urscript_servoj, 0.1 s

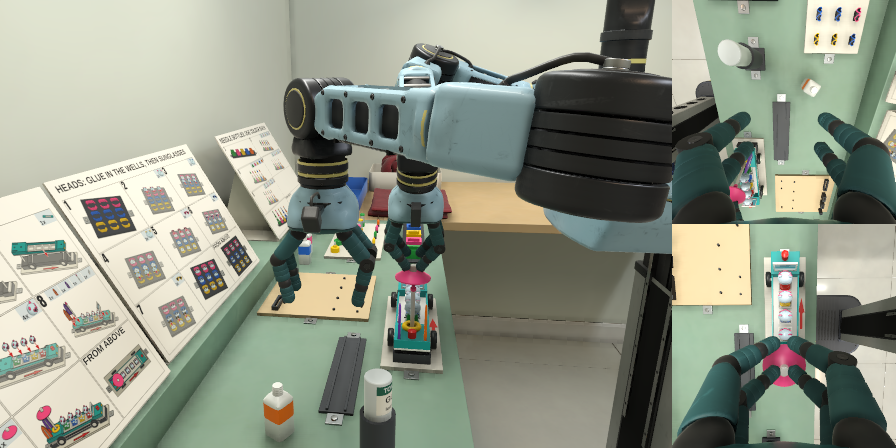R joints 110 -5 -105 93 -70 90 91, 346 48 173, 1 -29 -96, -100 -2 0, 6, tips 18 -11 131, 19 11 131, -19 12 131, -19 -12 131. L joints 104 61 -97 109 -82 92 48, 453 259 202, 0 0 -100, 100 2 0, 69, tips 19 43 131, 19 -43 131, -19 -43 131, -19 43 131. Torso joints 667. Base. Camera 345 814 450, 16 -95 -28, -99 -16 -1
servoj([1.9264, -0.0881, -1.8305, 1.6225, -1.2160, 1.5711, 1.5940]) # right
rq_move(240) # right
set_thumb([0.018, -0.011, 0.131]) # right
set_index([0.019, 0.011, 0.131]) # right
set_middle([-0.019, 0.012, 0.131]) # right
set_ring([-0.019, -0.012, 0.131]) # right
servoj([1.8078, 1.0659, -1.7015, 1.8981, -1.4383, 1.6045, 0.8458]) # left
rq_move(97) # left
set_thumb([0.019, 0.043, 0.131]) # left
set_index([0.019, -0.043, 0.131]) # left
set_middle([-0.019, -0.043, 0.131]) # left
set_ring([-0.019, 0.043, 0.131]) # left
set_torso([0.667])
set_base([0.000, 0.000, 0.0000])

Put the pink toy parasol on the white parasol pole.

servoj([1.9183, -0.0886, -1.8398, 1.6260, -1.2238, 1.5613, 1.5970]) # right
set_index([0.019, 0.011, 0.132]) # right
set_middle([-0.019, 0.004, 0.129]) # right
set_ring([-0.019, -0.005, 0.129]) # right
servoj([1.8073, 1.0650, -1.7018, 1.8966, -1.4383, 1.6042, 0.8451]) # left
rq_move(96) # left
set_index([0.019, -0.042, 0.131]) # left
set_base([0.000, 0.000, 0.0002])
